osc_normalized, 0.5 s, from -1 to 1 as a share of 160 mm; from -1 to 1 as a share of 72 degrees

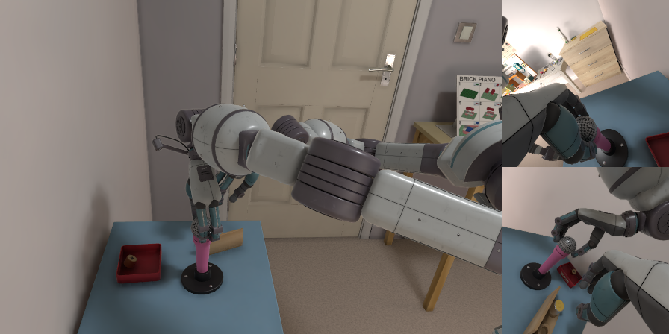R 757 -230 166, 38 0 -93, 75 58 31, 31, tips 21 33 153, 33 84 154, 9 84 154. L 797 -73 175, 0 0 -100, 48 -88 1, 50, tips 22 -23 153, 30 -93 154, 6 -93 154. Camera 648 692 781, 4 -87 -48, -99 -9 6

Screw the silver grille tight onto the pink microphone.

[0.000, 0.000, 0.000, 0.000, 0.000, 0.000, 0.49, 0.000, 0.000, 0.000, 0.000, 0.000, 0.000, 0.000, 0.000, 0.000, 0.003, -0.014, -0.001, -0.003, 0.001, -0.748, 0.44, -0.002, -0.018, -0.004, 0.001, 0.024, -0.002, 0.003, 0.022, -0.002]
